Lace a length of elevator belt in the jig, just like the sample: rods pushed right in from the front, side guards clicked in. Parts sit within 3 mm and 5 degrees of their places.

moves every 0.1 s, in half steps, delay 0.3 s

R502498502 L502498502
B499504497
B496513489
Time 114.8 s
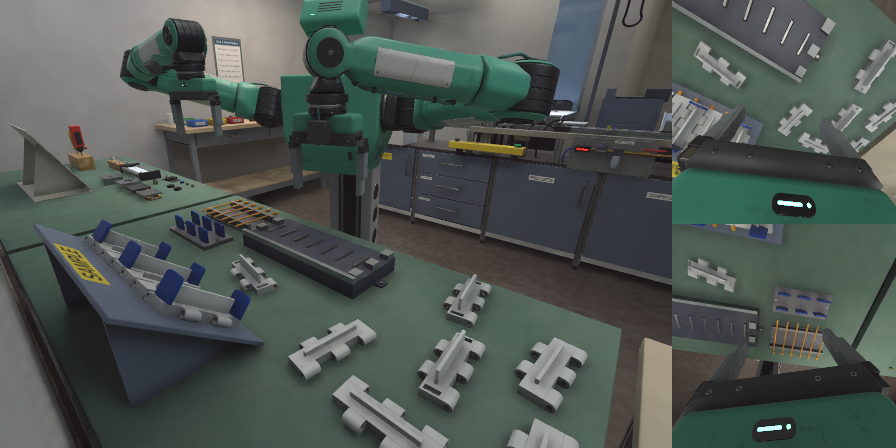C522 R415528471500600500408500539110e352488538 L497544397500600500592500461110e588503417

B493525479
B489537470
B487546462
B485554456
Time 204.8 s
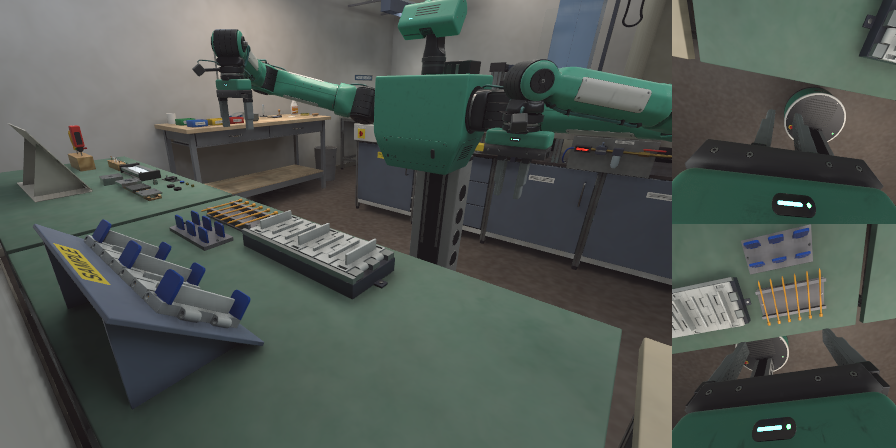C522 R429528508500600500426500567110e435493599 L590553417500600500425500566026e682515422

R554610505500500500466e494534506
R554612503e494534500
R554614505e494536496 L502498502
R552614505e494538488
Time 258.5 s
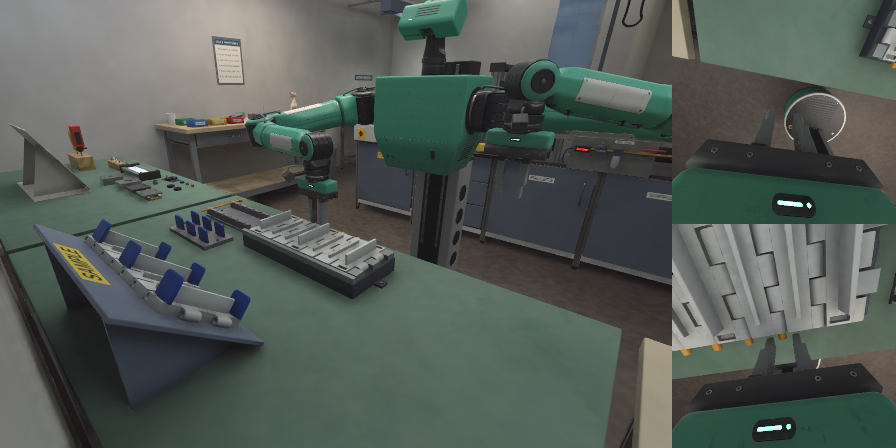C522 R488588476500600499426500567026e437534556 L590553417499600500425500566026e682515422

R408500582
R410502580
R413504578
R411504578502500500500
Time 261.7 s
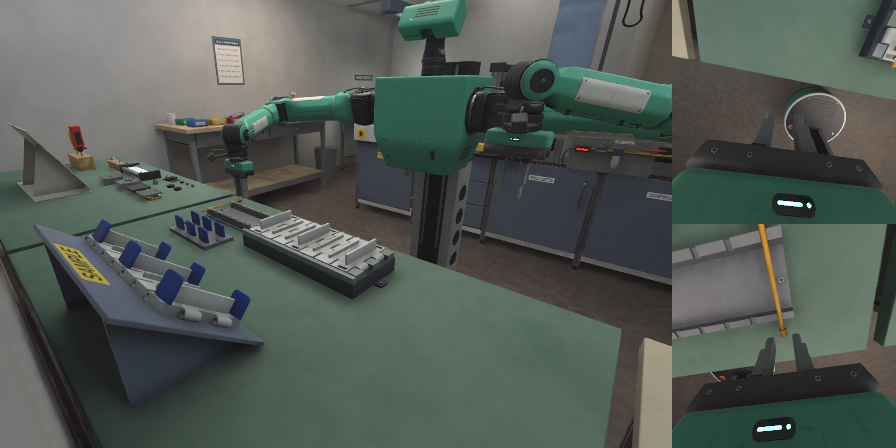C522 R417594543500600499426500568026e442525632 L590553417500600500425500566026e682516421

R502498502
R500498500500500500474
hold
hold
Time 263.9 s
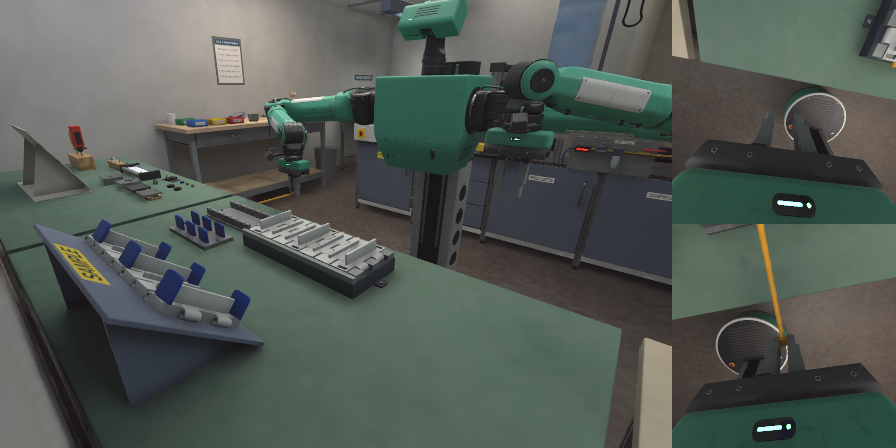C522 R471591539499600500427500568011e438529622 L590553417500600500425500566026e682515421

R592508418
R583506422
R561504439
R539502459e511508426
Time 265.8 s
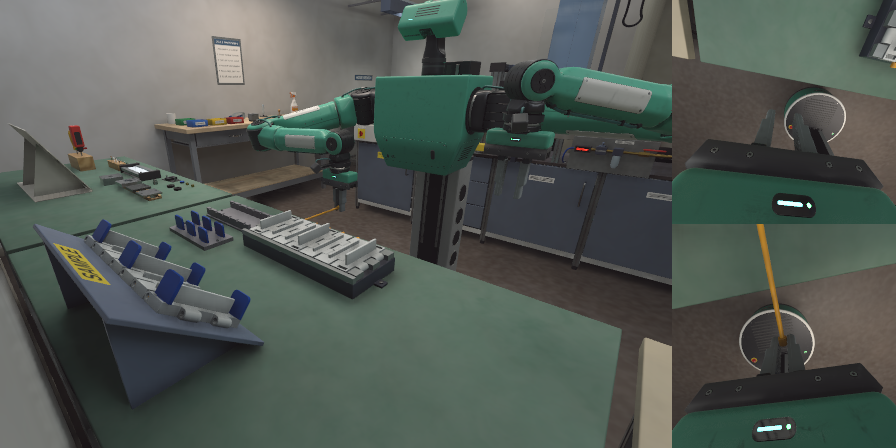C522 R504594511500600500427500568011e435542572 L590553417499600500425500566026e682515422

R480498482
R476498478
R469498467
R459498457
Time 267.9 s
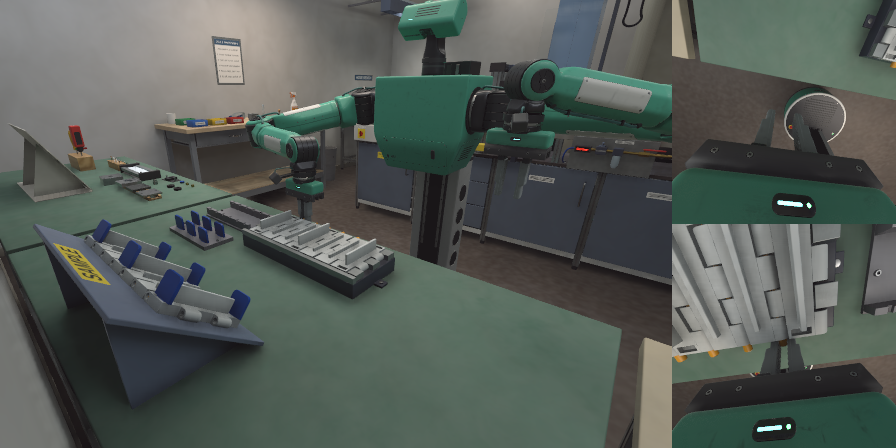C522 R478594483499600500425499567011e436538565 L590553417499600500425500566026e682515422

hold
hold
hold
hold
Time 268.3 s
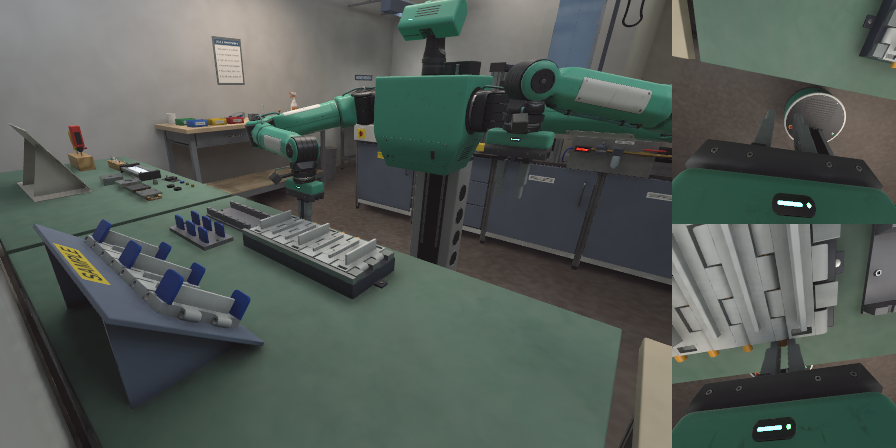C522 R478594483500600500425500567011e436538565 L590553417499600500425500566026e682515422

hold
hold
hold
R500498502500500500515
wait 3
R502496504
R504482506
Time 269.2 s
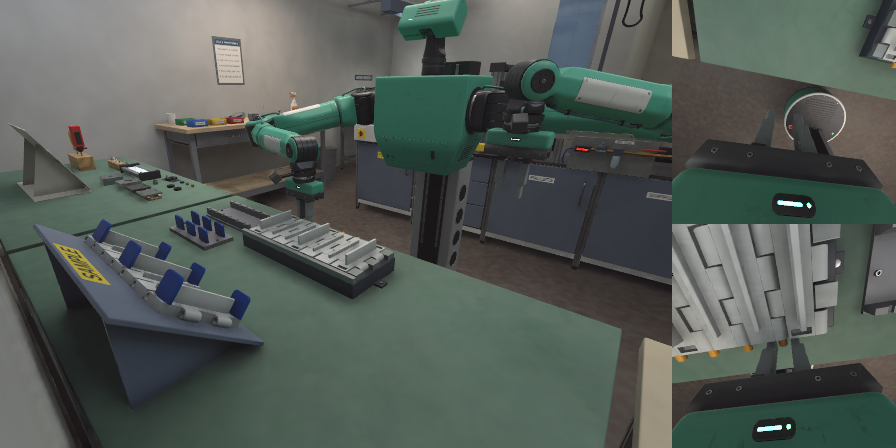C522 R478594482500600500425500567026e436538565 L590553417499600500425500566026e682515422

R504462510500502500500
R492432510500514500500
R472412509502528500500
R436428495500550500500
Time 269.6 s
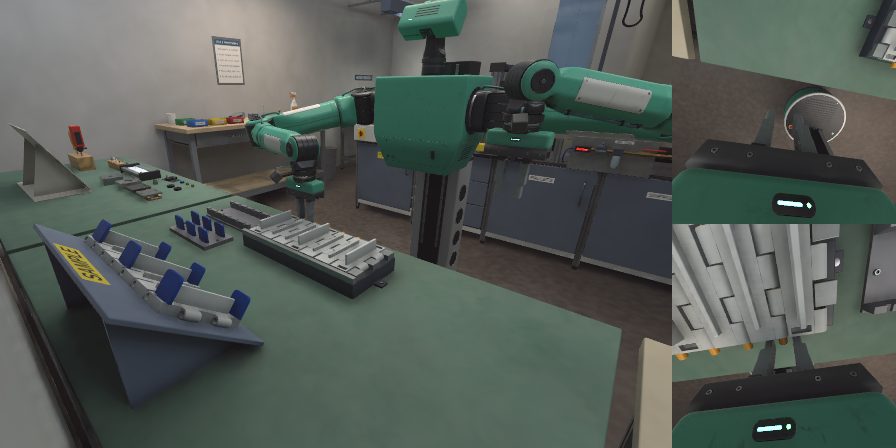C522 R479591483500600500425500567026e435536565 L590553417499600500425500566026e682515422

R400458476500568500500
R383482466500574500500
R379490462500576500500
R379496464500576502500
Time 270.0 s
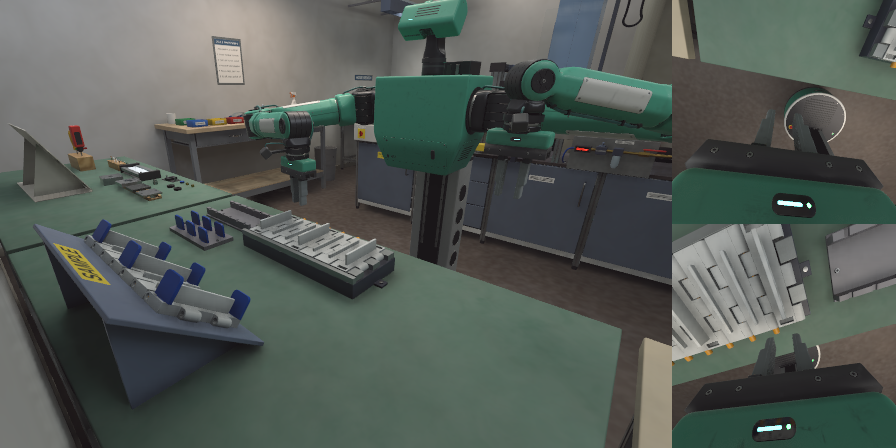C522 R469576483500600500447500585026e434530568 L590553417499600500425500566026e682515422

R383498464498572502500
R383502462498572502500
R379506462498574502500
R381516462500574504500
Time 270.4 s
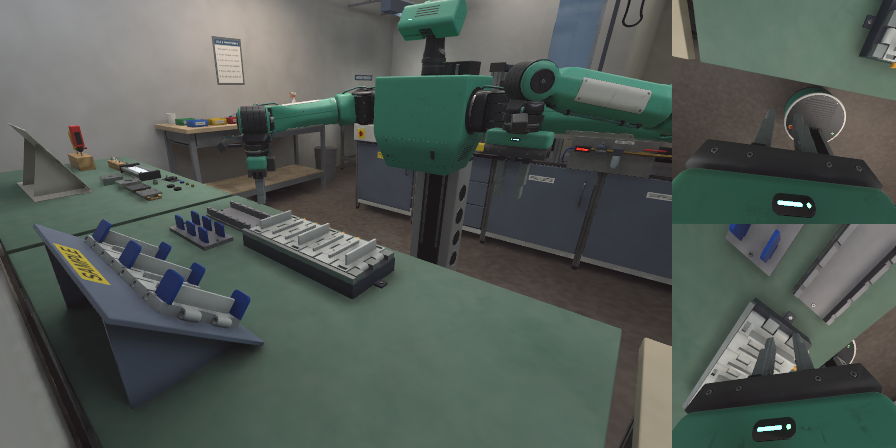C522 R446574476501600501495499600026e434529567 L590553417500600500425500566026e682515422

R391526466500568504500
R426536477498546502500
R462538489498522502500
R486528498500508504500
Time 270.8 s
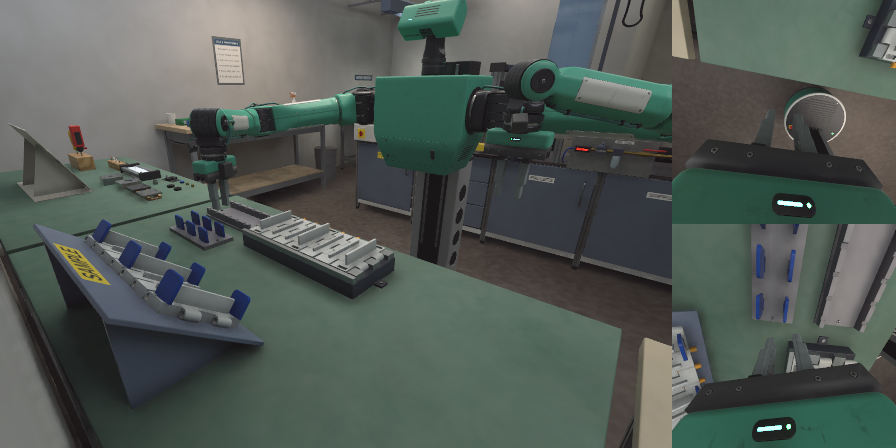C522 R420576467501600500549499587026e436528559 L590553417499600500425500566026e682515422

R498516500
hold
R500500502498500500500
hold
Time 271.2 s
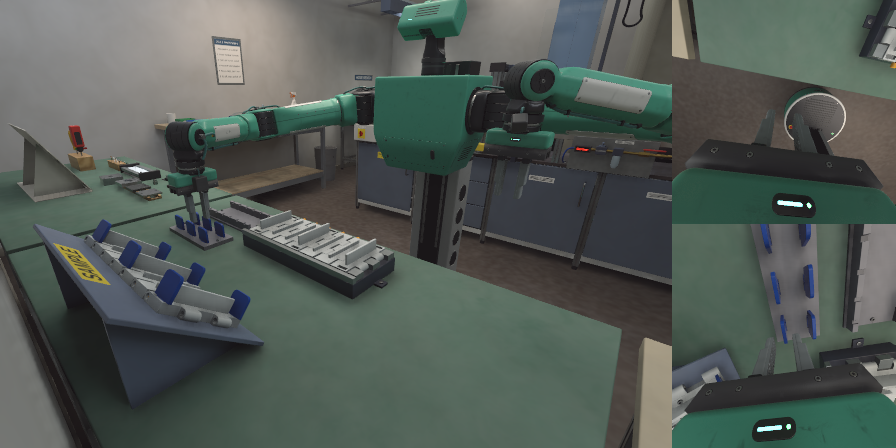C522 R409583464500600500567499574026e438530552 L590553417499600500425500566026e682515422

hold
hold
hold
R502498502
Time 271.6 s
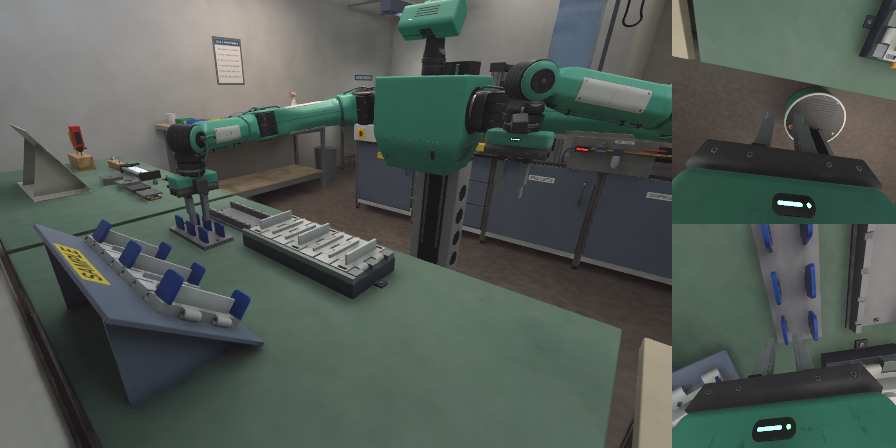C522 R409584464500600500567500574026e438531553 L590553417499600500425500566026e682515422

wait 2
R502512504
R502526504
R502534504
R500530504500502500500
R500518504
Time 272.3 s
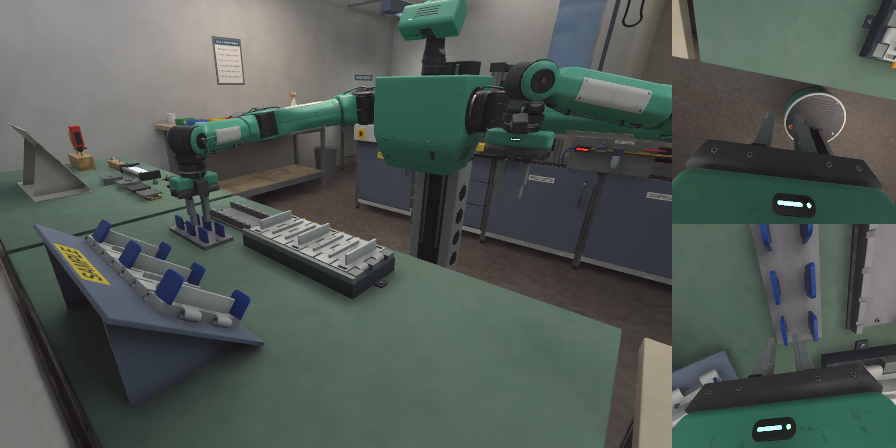C522 R409587464500600500567500574026e438532553 L590553417499600500425500566026e682515422

hold
R502498502
R502498502500500500474
hold
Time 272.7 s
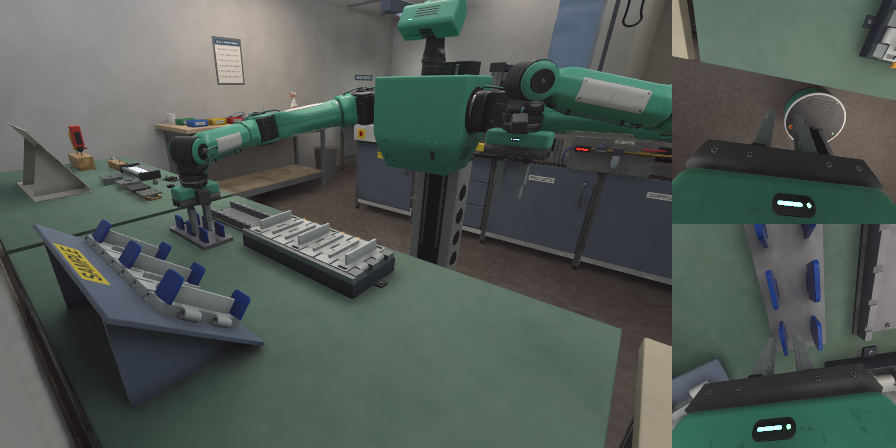C522 R409591464500600500568500573026e439534553 L590553417499600500425500566026e682515422

hold
hold
hold
hold
R500476502
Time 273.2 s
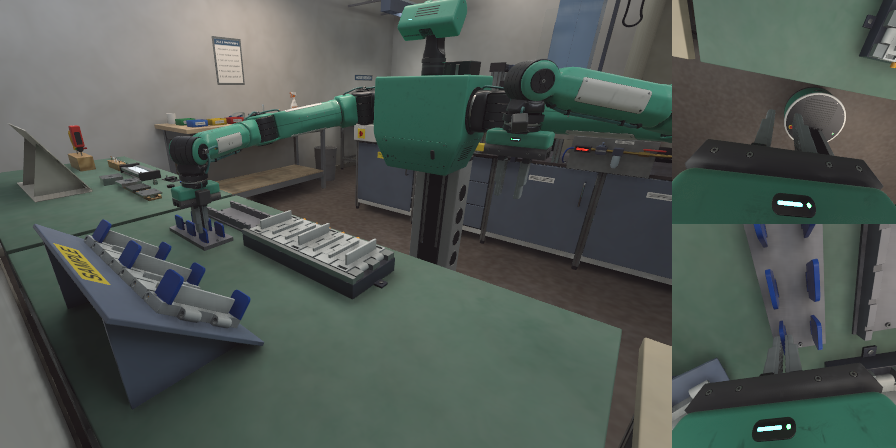C522 R410592464500600500568500573005e439534553 L590553417499600500425500566026e682515422

R502450502
R508418498
R522398490
R555406473
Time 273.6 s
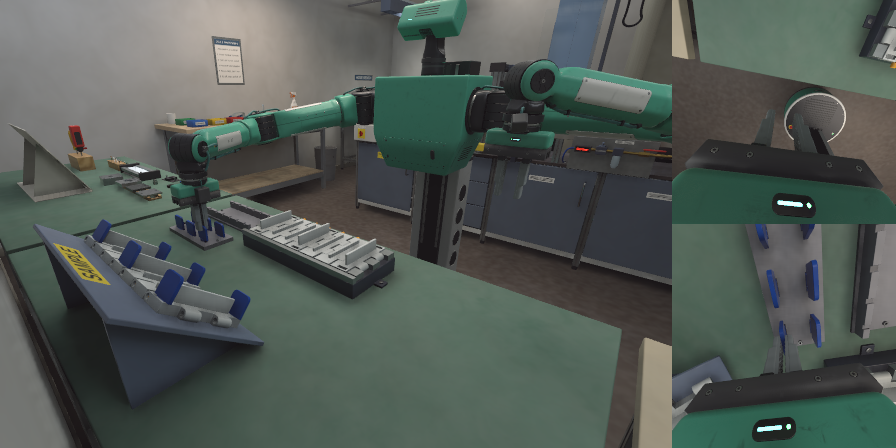C522 R410587464500600500568500573005e438532553 L590553417500600500425500566026e682515422

R585434456
R601460444
R609480440
R609490438
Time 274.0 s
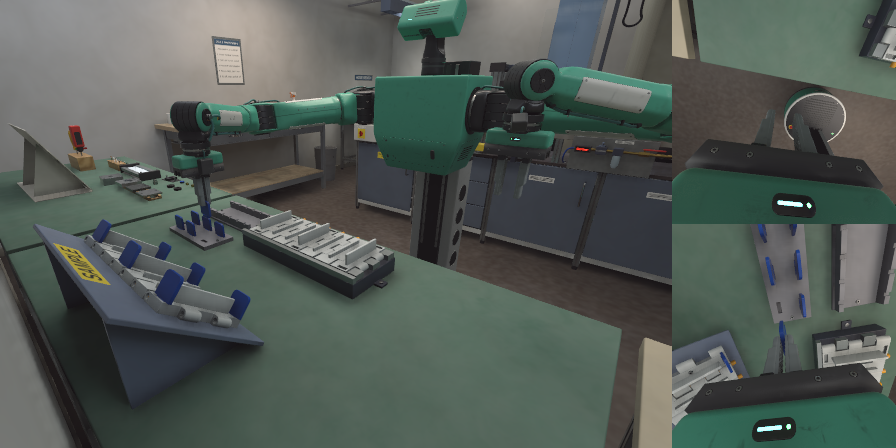C522 R420568458500600500568500573005e439524549 L590553417499600500425500566026e682515422

R609496440498498500500
R611498440
R613498438
R611498438
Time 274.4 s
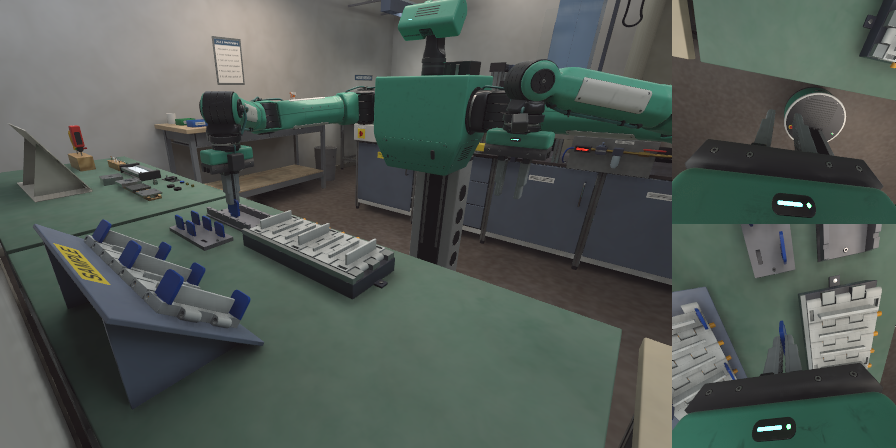C522 R444565444500600500568500574005e445523536 L590553417500600500425500566026e682515422

R609498440
R609498440
R609498440
R611502440
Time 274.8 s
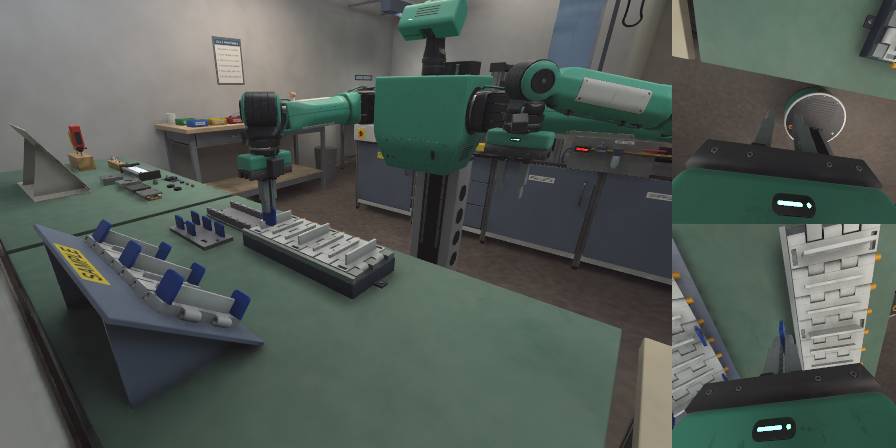C522 R468565429500600500567500574005e456523521 L590553417499600500425500566026e682515422

R609506440
R599522446
R585538456
R550548475
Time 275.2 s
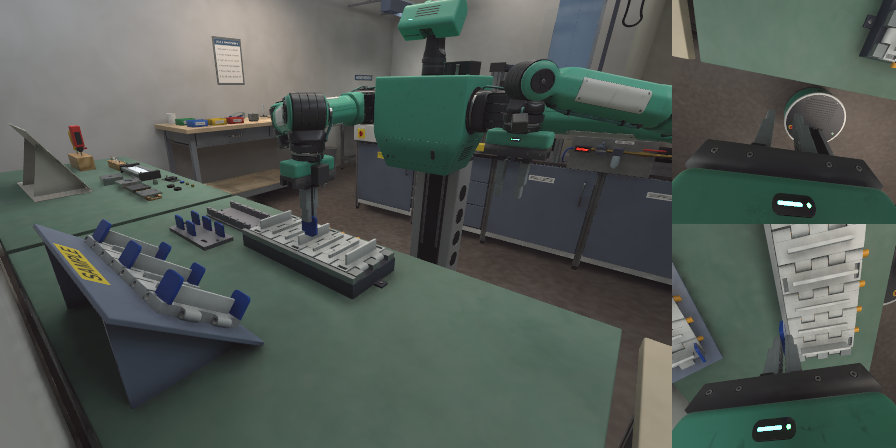C522 R492566415500600500567500574005e473522506 L590553417499600500425500566026e682515421

R514544494
R496526504
hold
hold
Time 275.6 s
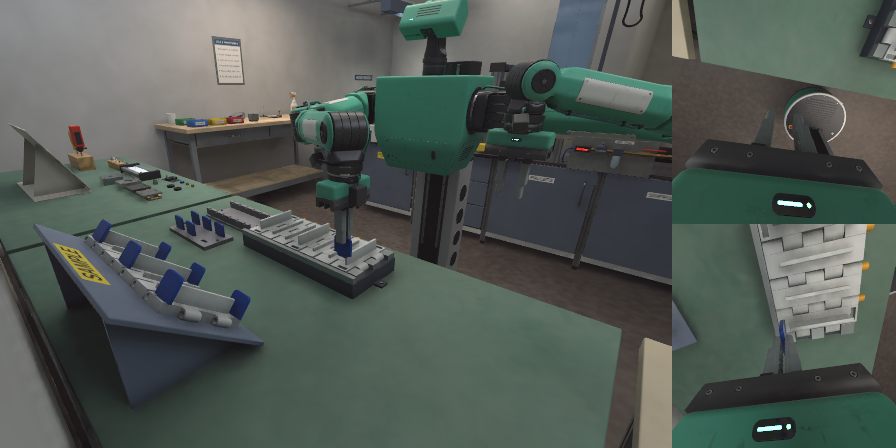C522 R504576408500600500567500574005e483526499 L590553417499600500425500566026e682515421

R502498502
hold
hold
hold
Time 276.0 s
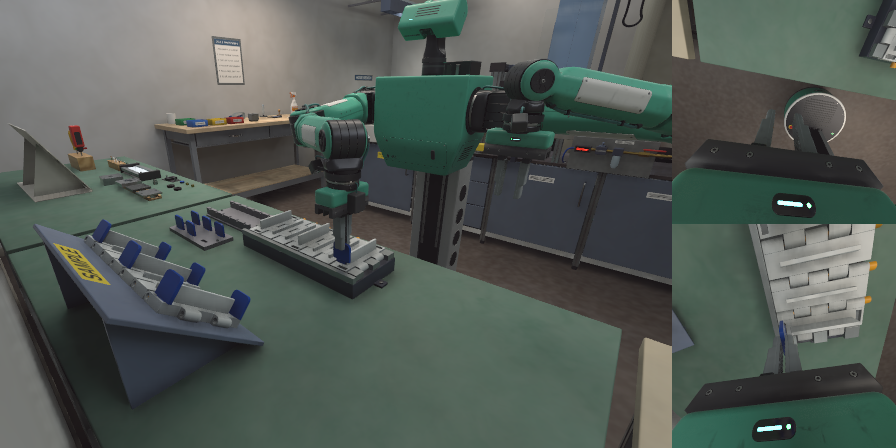C522 R504577408500600500567500574005e483526500 L590553417499600500425500566026e682515421

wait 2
R500506504
R500516502500500498500
R500520502
R500520502
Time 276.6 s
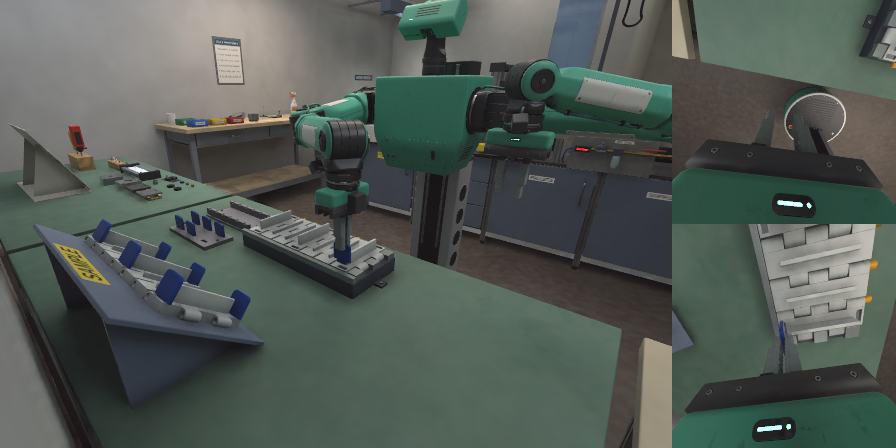C522 R504577408500600500567500574005e483526499 L590553417499600500425500566026e682515421

R500522504
R500522504
R500524504
hold
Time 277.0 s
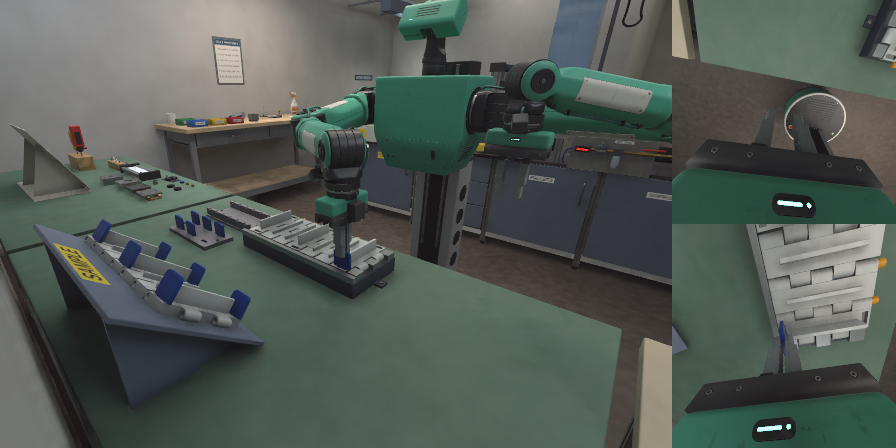C522 R504581408500600500567500574005e484529499 L590553417499600500425500566026e682515421

hold
hold
R500516504
R500510504
R500504504
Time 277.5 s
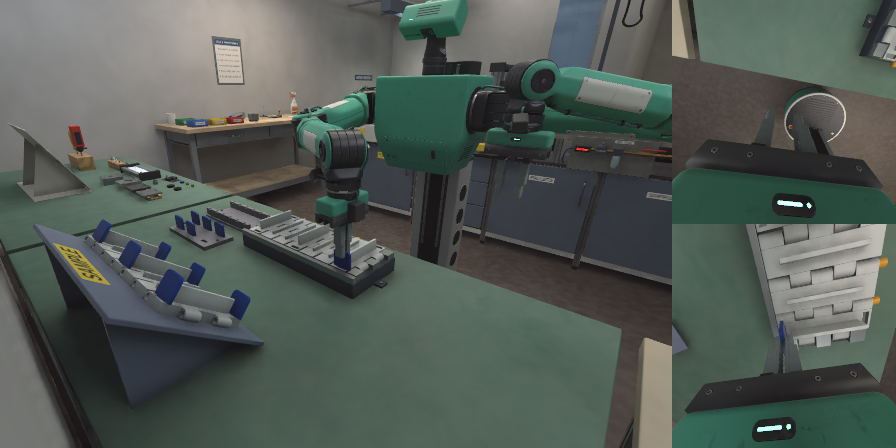C522 R504582408500600500567500574005e484529499 L590553417499600500425500566026e682515421

R500498504500500500521
hold
hold
hold
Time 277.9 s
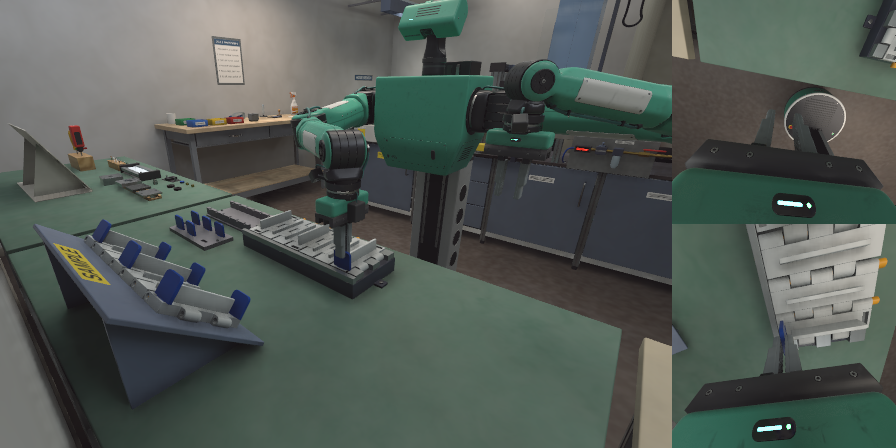C522 R504582408500600500567500574008e484529499 L590553417499600500425500566026e682515421

R500494504
R500478504
R494460506
R468448523
